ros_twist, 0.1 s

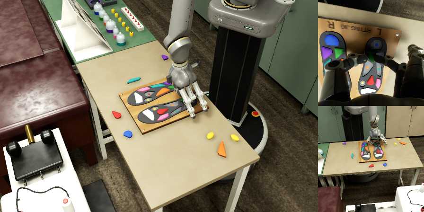R 425 -49 33, -7 11 -99, 45 89 7, 15, tips 0 -21 158, 30 107 171, 0 18 160, -30 106 171. Base. Camera 1303 374 986, -59 -37 -72, -52 85 -1

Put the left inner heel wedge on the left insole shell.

twist: {linear: {x: 0.003, y: -0.005, z: -0.017}, angular: {x: -0.06, y: 0.02, z: 0.00}}
gripper: {position: 0.000}
thumb: {thumb_x: 0.000, thumb_y: 0.000, thumb_z: 0.000}
index: {index_x: 0.000, index_y: 0.000, index_z: 0.000}
middle: {middle_x: 0.000, middle_y: 0.000, middle_z: 0.000}
ring: {ring_x: 0.000, ring_y: 0.000, ring_z: 0.000}
cmd_vel: {linear: {x: 0.000, y: 0.000}, angular: {z: 0.00}}
